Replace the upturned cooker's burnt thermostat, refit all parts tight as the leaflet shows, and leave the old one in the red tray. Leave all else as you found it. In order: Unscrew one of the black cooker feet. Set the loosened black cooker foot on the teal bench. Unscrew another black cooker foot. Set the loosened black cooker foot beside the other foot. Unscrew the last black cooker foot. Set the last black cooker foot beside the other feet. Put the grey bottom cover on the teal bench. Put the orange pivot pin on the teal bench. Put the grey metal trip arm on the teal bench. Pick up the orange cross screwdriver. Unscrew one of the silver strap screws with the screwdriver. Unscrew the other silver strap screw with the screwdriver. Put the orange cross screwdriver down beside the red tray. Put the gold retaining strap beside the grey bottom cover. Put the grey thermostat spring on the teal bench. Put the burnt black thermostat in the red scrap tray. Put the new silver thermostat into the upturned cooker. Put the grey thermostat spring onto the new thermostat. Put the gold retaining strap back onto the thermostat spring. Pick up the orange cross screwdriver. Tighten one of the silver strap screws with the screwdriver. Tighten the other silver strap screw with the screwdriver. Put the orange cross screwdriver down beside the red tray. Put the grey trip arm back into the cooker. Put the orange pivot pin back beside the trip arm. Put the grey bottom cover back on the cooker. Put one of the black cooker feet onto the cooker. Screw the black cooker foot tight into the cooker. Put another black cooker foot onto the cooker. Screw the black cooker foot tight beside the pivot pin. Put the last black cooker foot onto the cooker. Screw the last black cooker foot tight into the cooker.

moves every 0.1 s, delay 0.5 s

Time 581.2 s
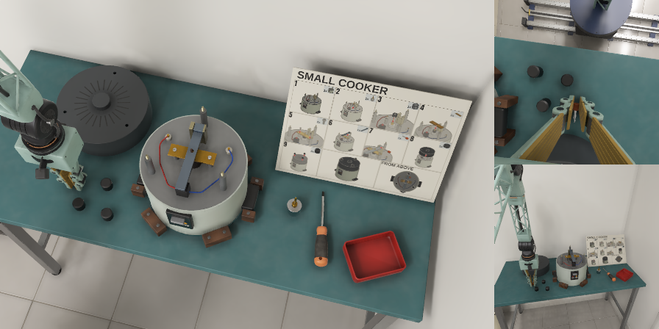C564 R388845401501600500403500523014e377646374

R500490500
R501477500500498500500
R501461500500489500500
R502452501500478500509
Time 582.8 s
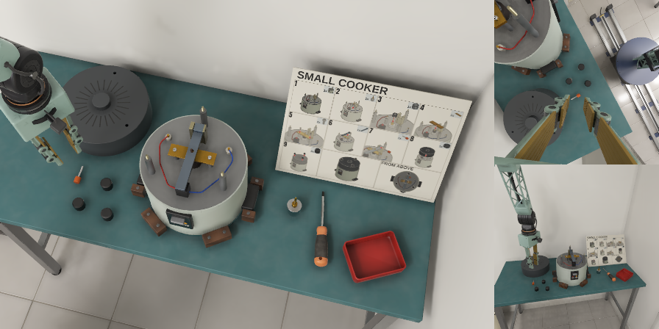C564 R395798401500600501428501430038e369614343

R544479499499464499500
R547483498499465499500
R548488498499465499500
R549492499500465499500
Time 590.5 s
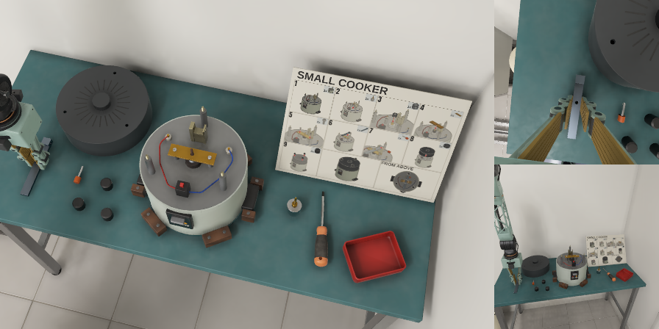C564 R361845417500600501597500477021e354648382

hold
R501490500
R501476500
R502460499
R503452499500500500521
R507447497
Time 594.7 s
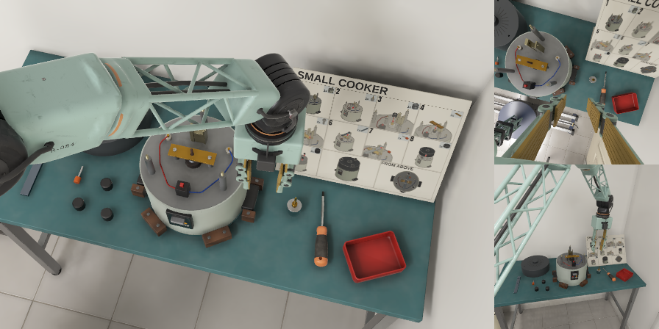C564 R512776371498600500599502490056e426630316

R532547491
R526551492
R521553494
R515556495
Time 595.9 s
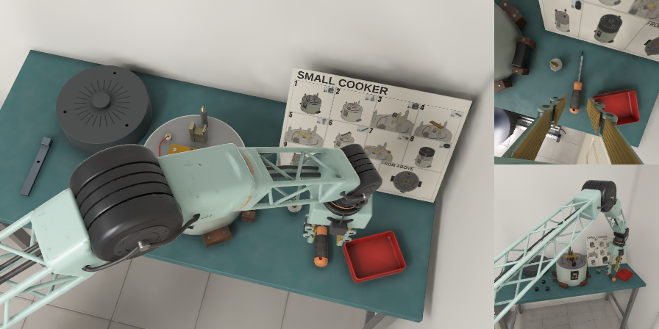C564 R548830360499600500600501492056e461676318

R497510501
R498521501
R500528501
R501524501
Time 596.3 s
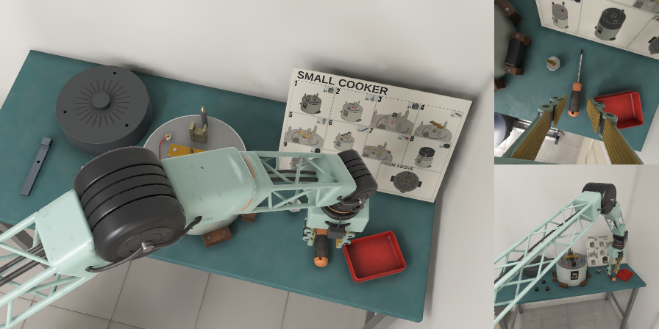C564 R548833360500600500600500492056e462679318

R500514500
R500504500
hold
R500501500
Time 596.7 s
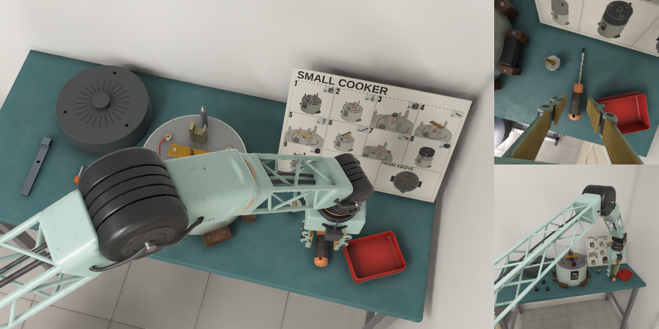C564 R547839361500600500600500492056e463681319

R500500499500500500460
R500500500500500500460
R500500500500500500460
hold
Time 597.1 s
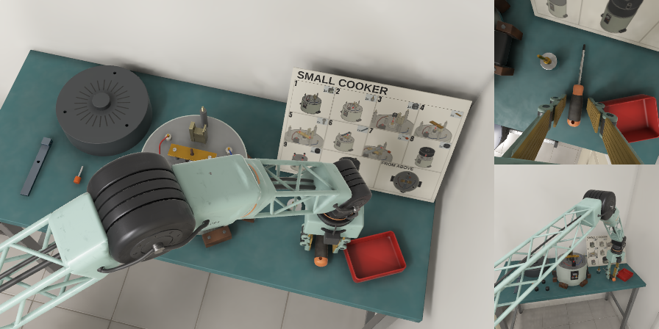C564 R547844361500600500600500492056e465686320

R500501500500500500460
R500500500500500500467
hold
hold
R499494500500501500500
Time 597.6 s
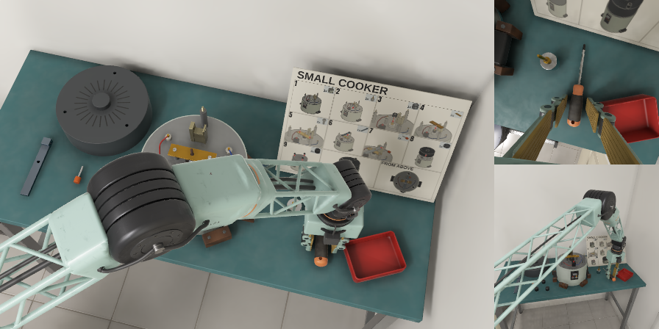C564 R547844361500600500600500492045e465686320

R499489500500502500500
R498491500500506500500
R499500500500509500500
R499508500
R500509500
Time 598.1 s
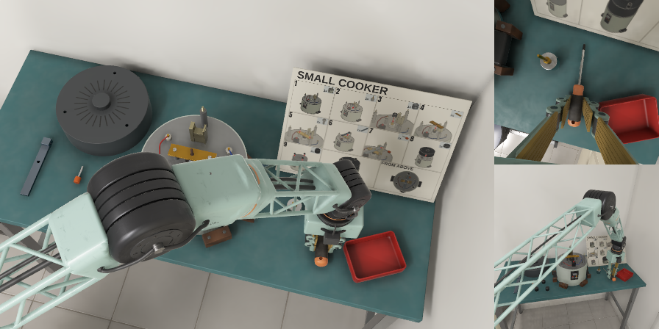C564 R547844361500600500600500492032e465686320

R500506500
hold
hold
R500501500500501500518
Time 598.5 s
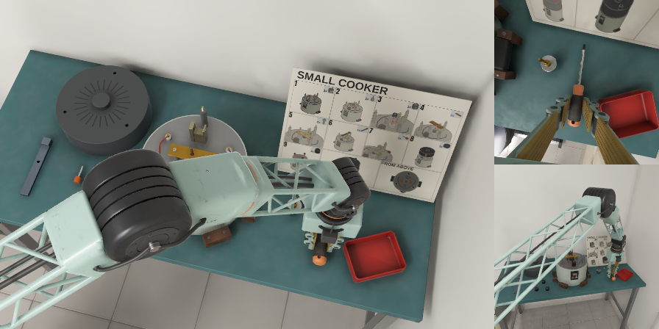C564 R547842361500600500599500484032e464684320

hold
hold
hold
hold
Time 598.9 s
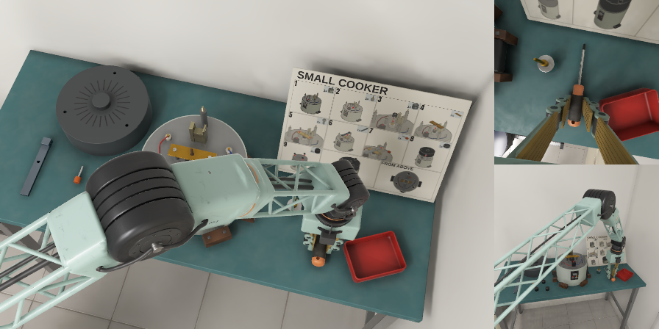C564 R547845361501600500598499482032e464685320

hold
R500490500
R500481500
R500475500
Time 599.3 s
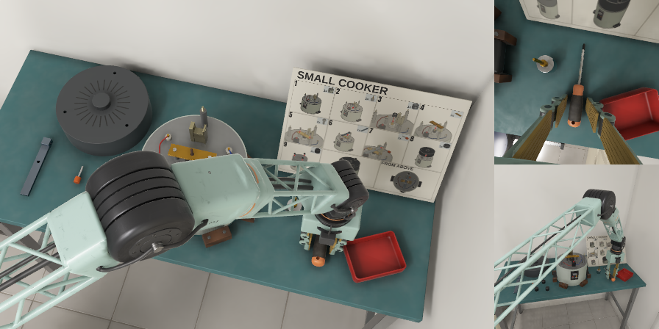C564 R547845361501600500598499482050e464685320

R500477500501501501500
R499480500504509504500
R500482499507519507492
R500488499510525510500
R500493499511527512500
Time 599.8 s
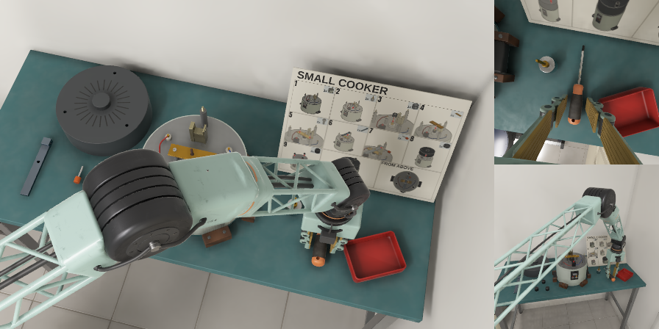C564 R547841361501600500598499482050e463682320

R500494500512528513500
R500494500512528514500
R500494499512527515500
R500494498512526516500
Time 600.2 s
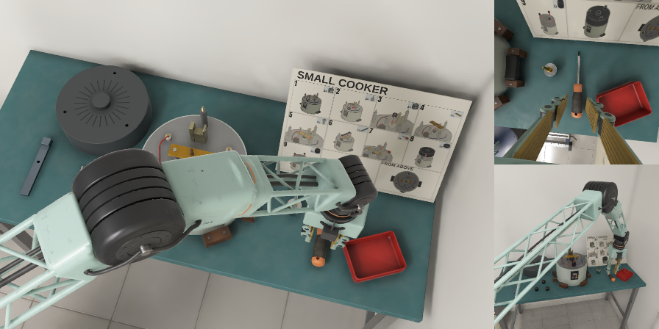C564 R546832361497600505595504468050e463677316

R500494498513526517500
R500494498513526518500
R500495497513525518500
R500496496513525519500
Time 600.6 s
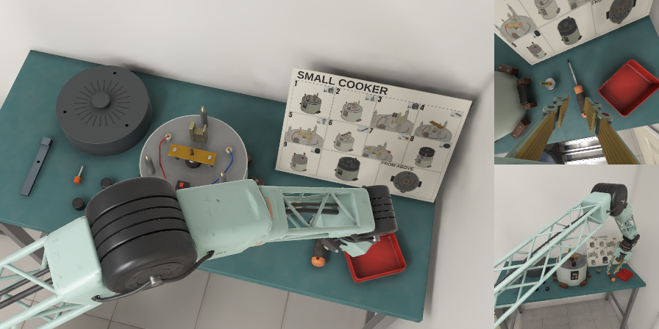C564 R546829361487596523572526436042e468679307

R500497495513524520500
R500500494513523521500
R499502495513523522500
R499503495512522522500
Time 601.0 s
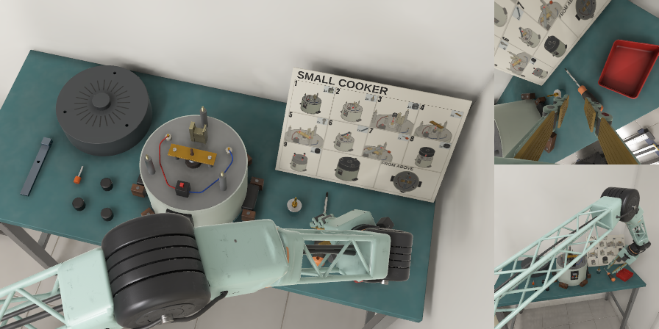C564 R546826360479587544535549420042e473682296

R499504496513521522500
R500505496513521523500
R500507497513521524500
R500507498513520524500
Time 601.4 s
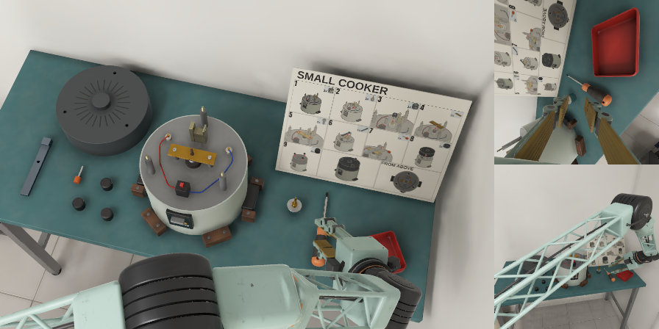C564 R546824359476572565491565425042e478687285

R500507498513519523500
R501506498513519523500
R500506498514519524500
R500507499514518524500
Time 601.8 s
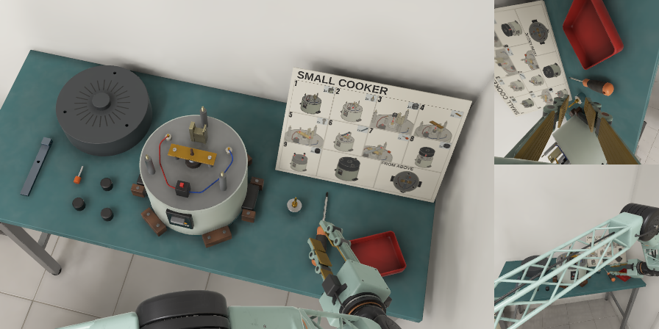C564 R545826357480553582449566445042e482695276

R500508499514518524500
R501508499513517524500
R500511499512515522500
R500514499510513518500
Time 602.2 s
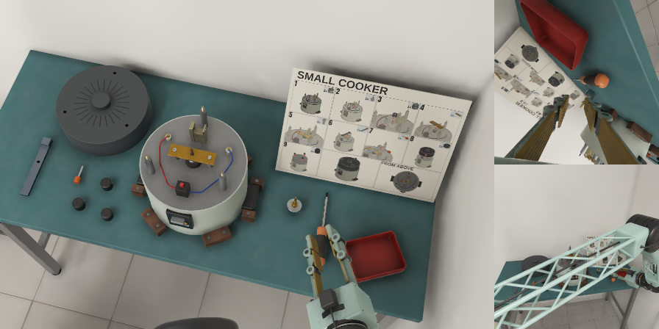C564 R545828356491533594417549474042e485704270

R500510500507508510500
R500504500503503503500
hold
hold
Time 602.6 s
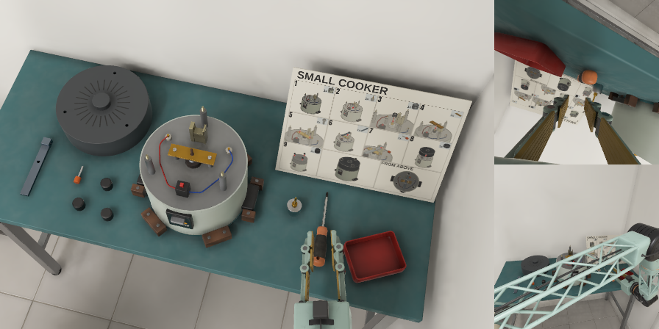C564 R546831356508515599402518505042e487712268

hold
hold
hold
R500503501
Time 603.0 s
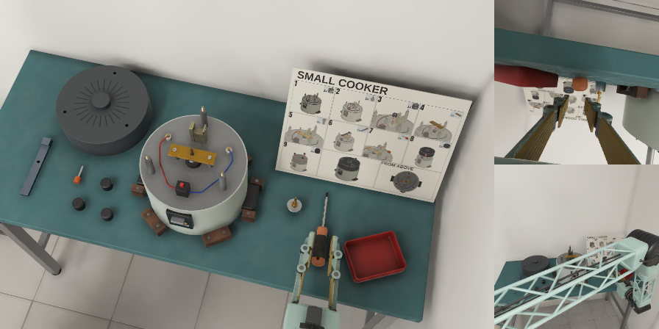C564 R546835356518507598402500518042e488718269

R500509501500499500500
R500523501
R500532500
R500528500
R500515500
R500505500
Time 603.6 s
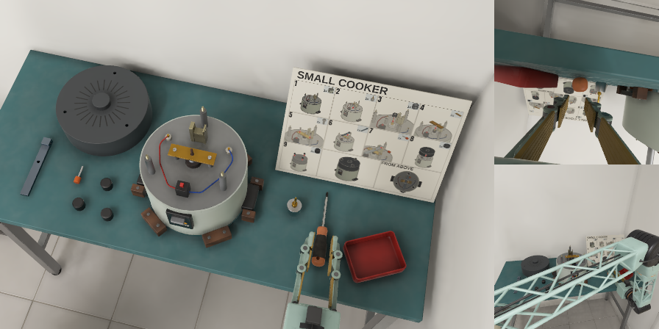C564 R546835356518507598402500518042e488719269

hold
hold
R500500500500501500460
R500500500500500500460
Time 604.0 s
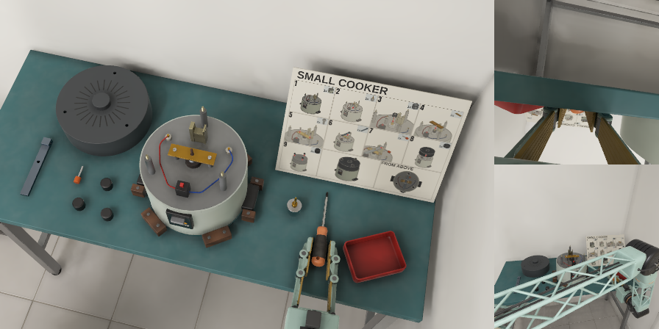C564 R546846356516507598401500516042e489730269

R500501500500500500460
hold
R500500500500500500467
hold
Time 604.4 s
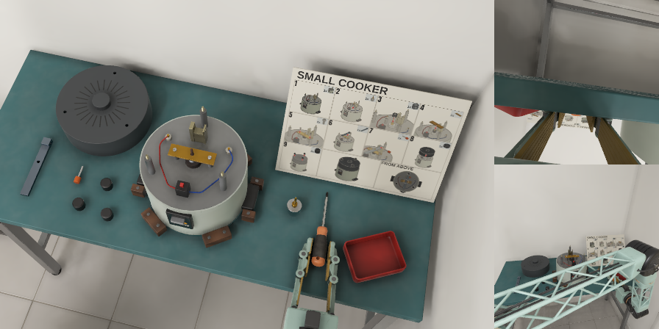C564 R546847356517507598402500517042e489731269

hold
hold
R500490500
R500479500
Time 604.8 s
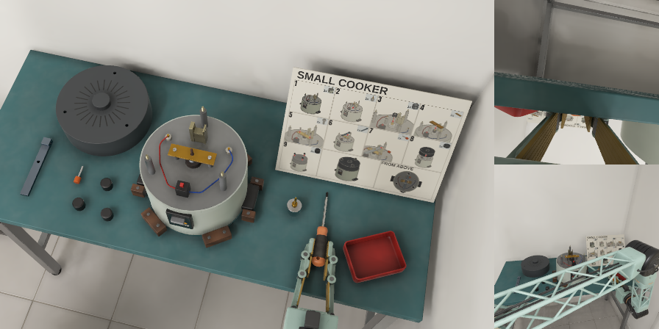C564 R546847356517507598402500517032e489731269

R499464500498496504500
R499453501497492507500
R497446501495488510500
R496444502493487511500
R495445502491488511500
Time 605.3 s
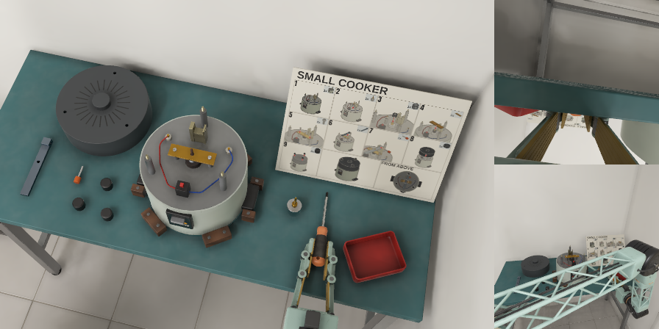C564 R546846356518507598402500518032e489730269

R494445503490489511500
R492446504489490510500
R490446505487490510500
R488446506485491509500
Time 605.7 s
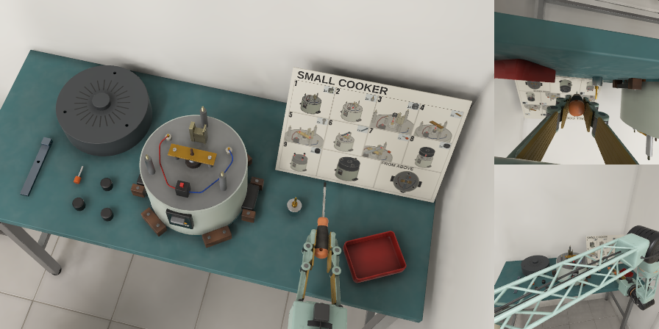C564 R545828357509512599401492510032e487711268

R486447508484493508500
R484448509483494507500
R481449510482495506500
R478451512481496505500
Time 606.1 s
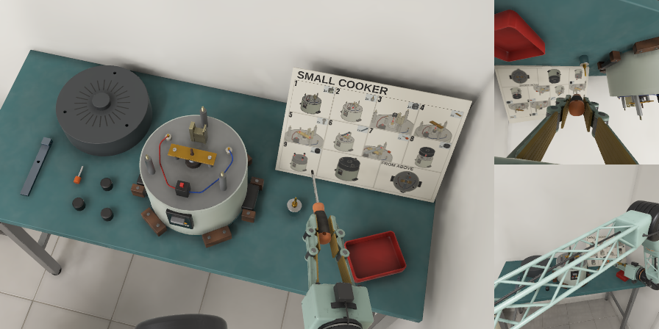C564 R542805358491526596403476498032e480688269

R475452514480498504500
R472455516480499503500
R468457517480500503500
R466461518480501502500
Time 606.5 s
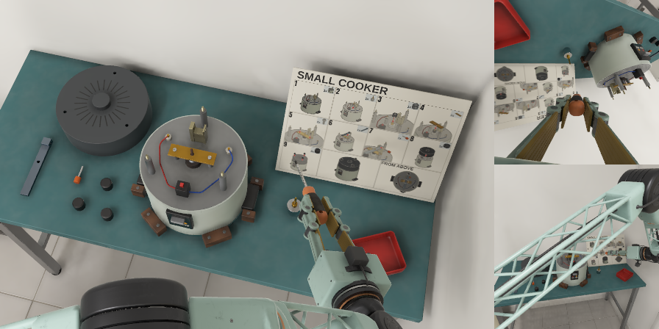C564 R536783361478545587407464496032e469665274

R463465520480501501500
R460469521480502500500
R458473523480502499500
R456477524481503497500
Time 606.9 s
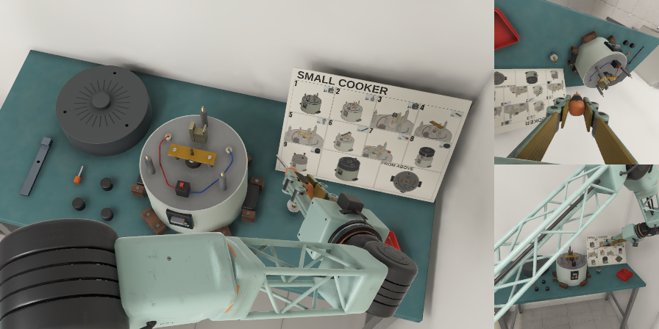C564 R526763366473565571409458504032e453643283

R455481525482503497500
R453485525483504496500
R454488525483504494500
R452492526484503493500
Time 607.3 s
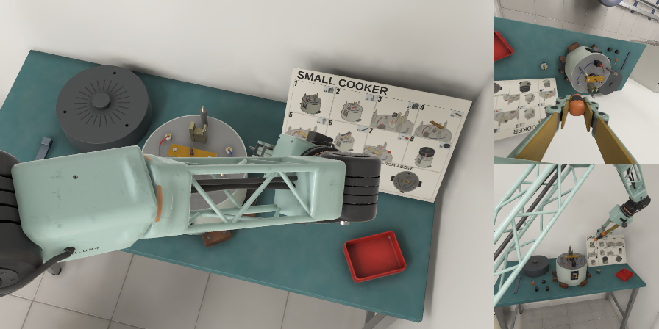C564 R510748374474582551410460519032e434626293

R452495526485503492500
R452499526486503492500
R453503525488503492500
R462513522490502494500
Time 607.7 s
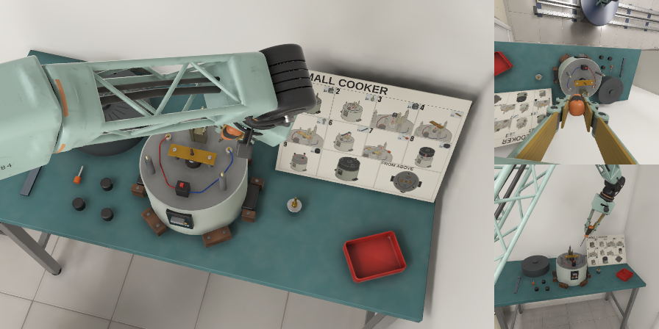C564 R492740384481594530410471533032e414615304

R471521515493500497500
R486517509497499501500
hold
hold
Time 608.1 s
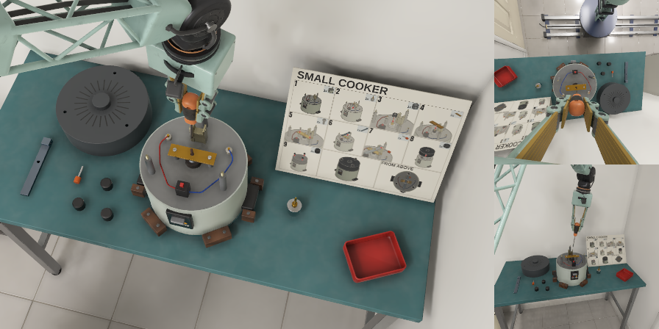C564 R471738395493599509410490543032e396609314

R500500499
hold
hold
hold
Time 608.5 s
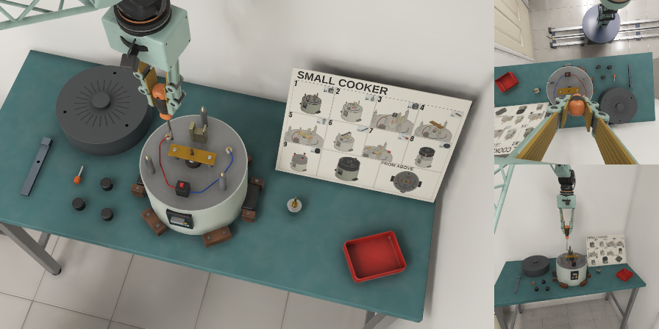C564 R459745402500600497410502544032e389609323

R501504501499500500500
R501510501
R501523501
R500532500500500499500
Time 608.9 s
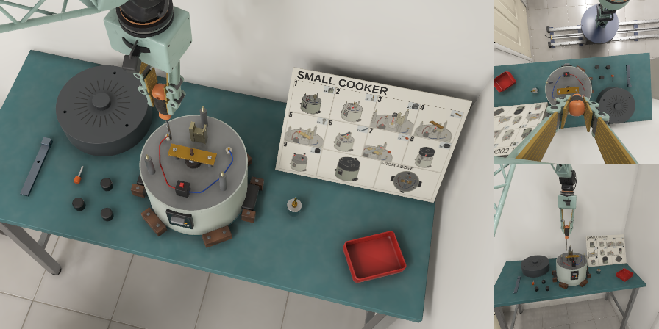C564 R459744402499600499410499544032e389609323

R500527500
R500513500
R500505499
R500506500500497500500
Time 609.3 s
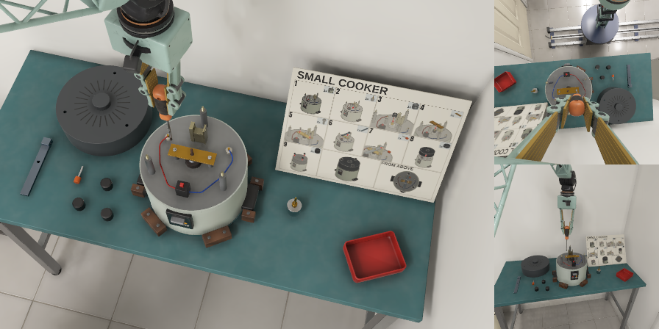C564 R459746402499600498410500544032e390610324

R499505500500483500500
R498503500499468500500
R498503500499461500500
R498503500499459500500
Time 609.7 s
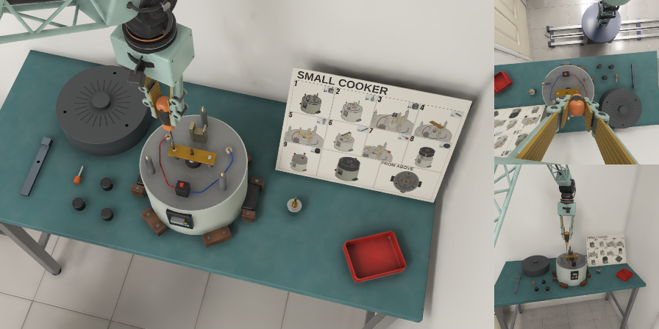C564 R459756402499600497410501544032e392613327

R499503500499459500500
R499503500499459500500
R499503499499459500500
R499503499500459500500
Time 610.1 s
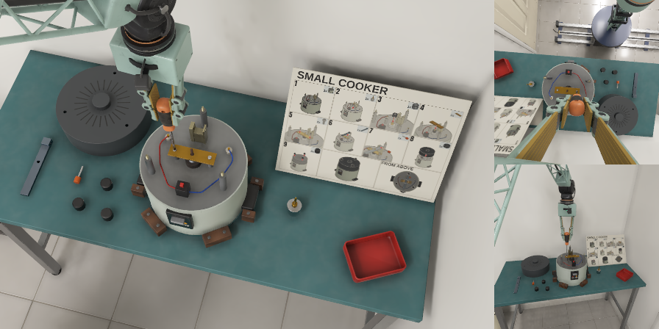C564 R459757402500600498402501521032e392613327

R499503498500459500500
R499503499499459500500
R499503499499459499500
R499503499499460499500
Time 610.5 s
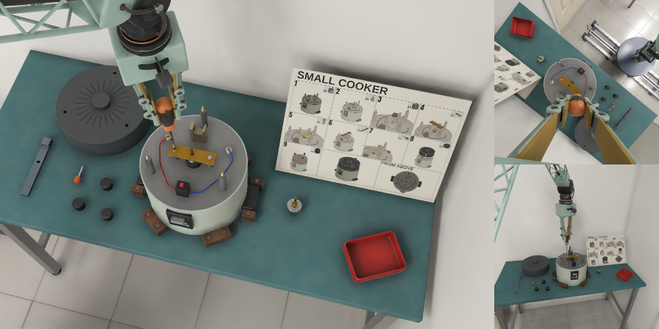C564 R458757402502600498408501462032e391612327

R500503498500459500500
R500503499500459500500
R500503499499459500500
R500503499499459499500
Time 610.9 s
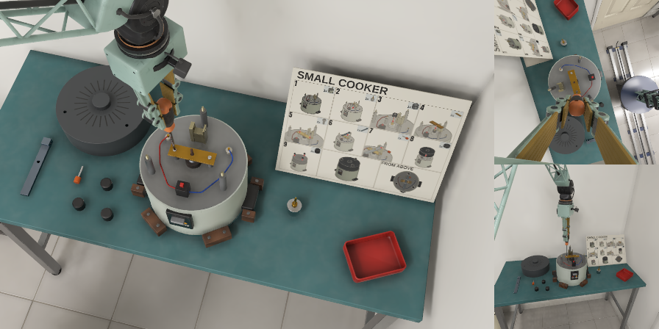C564 R457757401502600500446501416032e390611325

R501503499500460500500
R501503499500461500500
R501503499500460500500
R501503499500459499500
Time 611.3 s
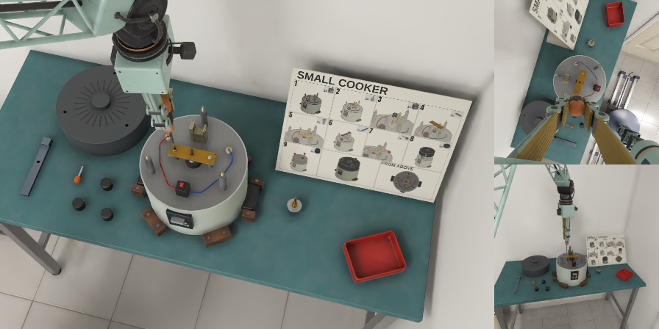C564 R457757401502600501503501400032e390610324

R501503499500459500500
R502503500500459500500
R502503501499459500500
R501503500500460500500
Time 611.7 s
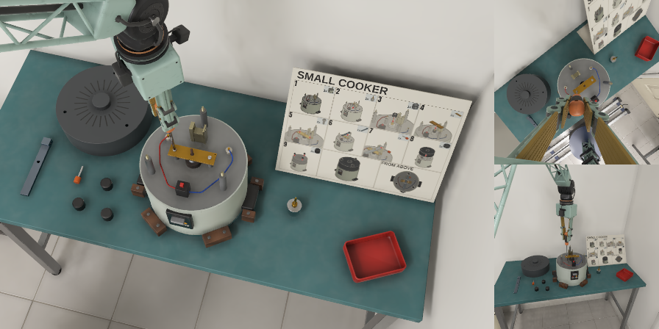C564 R458757400501600502558501419032e390610323

R501503500500459500500
R501503500501459500500
R501503501500459500500
R501503501500459500500
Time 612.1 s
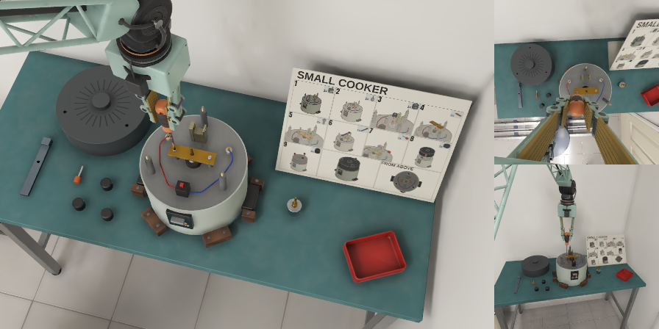C564 R458757400500600503594501467032e391610323

R500503501500459499500
R500503502500459500500
R500503502500459500500
R501503502500459500500
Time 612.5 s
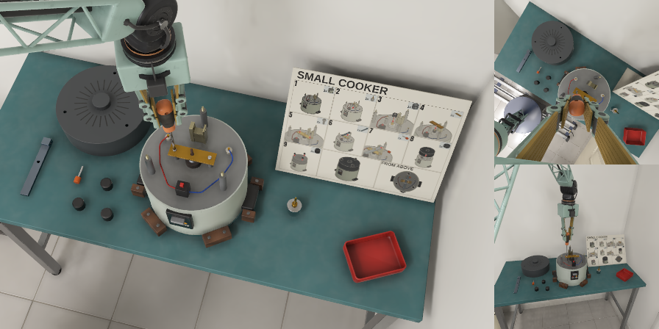C564 R459757400499600503597501526032e392611323

R500503501500459500500
R500503502500459500500
R499503502500459500500
R499503501500459500500
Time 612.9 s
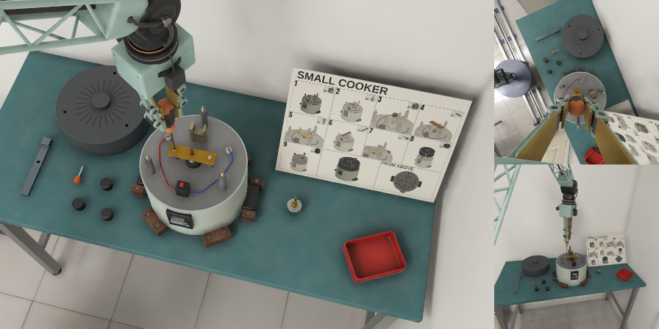C564 R459757400498600501564500576032e393612324

R499503501500459500500
R500503501500461501500
R500503501500475501500
R500503500500490500500
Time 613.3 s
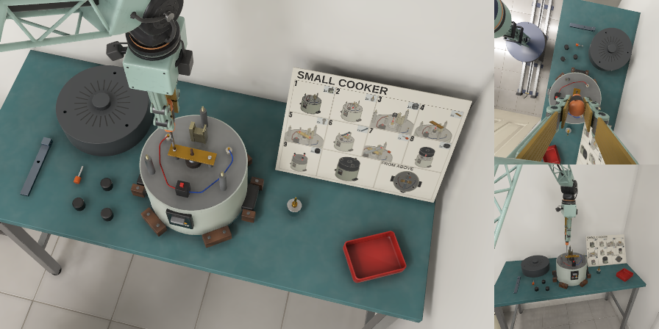C564 R460757401498600500509500600032e393613325

R499503500
R499503500500500500500
hold
hold
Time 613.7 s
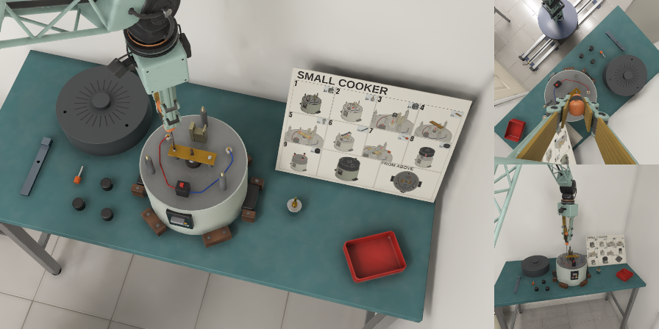C564 R459757402499600499452500588032e393613326

R500499499
R500495500500502500500
R500494499500515501500
R500497499500530500500
